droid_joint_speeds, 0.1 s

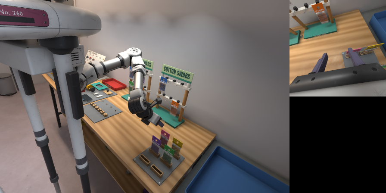R joints 17 106 105 136 121 101 44, 439 -379 941, 67 -22 -71, -31 -95 1, 65. Torso joints 660. Base. Camera -168 -572 1404, 81 37 -45, 46 -88 10

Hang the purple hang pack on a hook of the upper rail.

[0.74, 0.18, 0.18, -0.03, -0.42, 0.07, -0.67, 0.41, 0.006, 0.000, 0.000, 0.00]
